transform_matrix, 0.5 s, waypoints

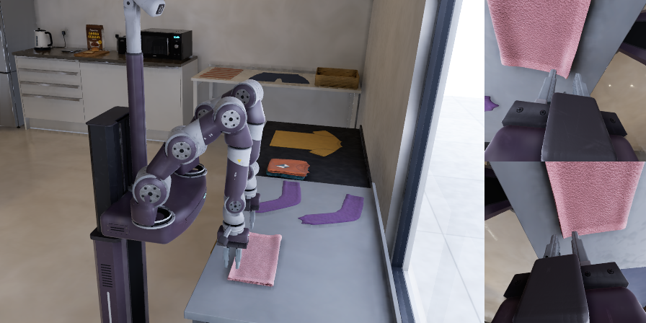R 298 -124 878, -1 0 -100, 100 2 -1, 26. L 294 139 876, 0 0 -100, -100 -7 0, 35. Base. Camera 537 -1340 1723, -16 92 -37, 98 19 4
right matrix: -0.025 1.000 -0.007 0.298 1.000 0.025 -0.001 -0.124 -0.001 -0.007 -1.000 0.878; gripper: 0.026
left matrix: 0.066 -0.998 -0.002 0.294 -0.998 -0.066 0.000 0.139 0.000 0.002 -1.000 0.876; gripper: 0.035
base: 0.000 0.000 0.000

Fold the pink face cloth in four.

right matrix: 0.457 0.889 -0.012 0.301 0.890 -0.457 -0.004 -0.125 -0.009 -0.009 -1.000 0.910; gripper: 0.034
left matrix: 0.516 -0.856 0.000 0.289 -0.856 -0.516 0.003 0.212 -0.002 -0.001 -1.000 0.937; gripper: 0.062
